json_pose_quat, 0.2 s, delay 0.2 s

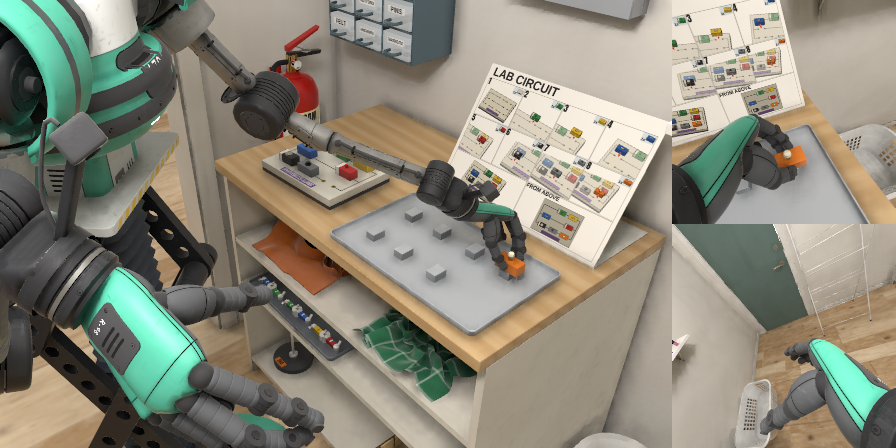R 347 -446 424, 71 49 -51, 43 -87 -23, 96, tips 15 -12 123, 21 106 124, 4 106 125, -13 107 122, -28 104 102. L 639 206 43, 34 -28 -90, -70 -71 -4, 22, tips 15 -27 125, 24 -64 126, 6 -64 127, -10 -40 66, -21 -39 59. Base. Camera 434 -776 766, -10 83 -56, 99 11 -2
{"right": {"position": [0.347, -0.446, 0.424], "rotation": [0.208, -0.857, -0.143, -0.448], "gripper": 0.096, "thumb": [0.015, -0.012, 0.123], "index": [0.021, 0.106, 0.124], "middle": [0.004, 0.106, 0.125], "ring": [-0.013, 0.107, 0.122], "little": [-0.028, 0.104, 0.102]}, "left": {"position": [0.639, 0.206, 0.043], "rotation": [0.067, 0.900, -0.372, 0.217], "gripper": 0.022, "thumb": [0.015, -0.027, 0.125], "index": [0.024, -0.064, 0.126], "middle": [0.006, -0.064, 0.127], "ring": [-0.010, -0.040, 0.066], "little": [-0.021, -0.039, 0.059]}, "base": [0.000, 0.000, 0.000]}

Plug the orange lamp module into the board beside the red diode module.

{"left": {"position": [0.639, 0.206, 0.056], "rotation": [0.067, 0.900, -0.372, 0.216], "gripper": 0.006, "thumb": [0.017, -0.047, 0.118], "index": [0.023, -0.055, 0.122], "middle": [0.005, -0.056, 0.121], "ring": [-0.010, -0.040, 0.062], "little": [-0.020, -0.039, 0.056]}}
